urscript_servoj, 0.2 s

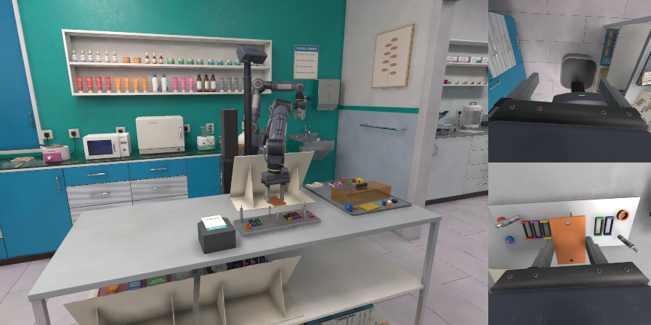R joints 105 39 -10 60 15 63 -33, -123 -735 116, -1 0 -100, -99 -11 1, 56. L joints -19 14 4 87 -19 87 26, 418 151 385, 0 0 -100, 0 -100 0, 110. Torso joints 574. Base. Camera -527 -1747 537, 25 94 -23, 97 -26 -1
servoj([1.8380, 0.6809, -0.1705, 1.0515, 0.2592, 1.0912, -0.5774]) # right
rq_move(126) # right
servoj([-0.3374, 0.2459, 0.0716, 1.5185, -0.3367, 1.5259, 0.4490]) # left
rq_move(0) # left
set_torso([0.574])
set_base([0.000, 0.000, 0.0000])

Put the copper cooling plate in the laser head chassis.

servoj([1.8478, 0.7230, -0.1721, 1.0369, 0.2715, 1.0670, -0.5673]) # right
rq_move(142) # right
servoj([-0.3371, 0.2457, 0.0714, 1.5192, -0.3372, 1.5250, 0.4486]) # left
set_base([0.000, 0.000, -0.0002])
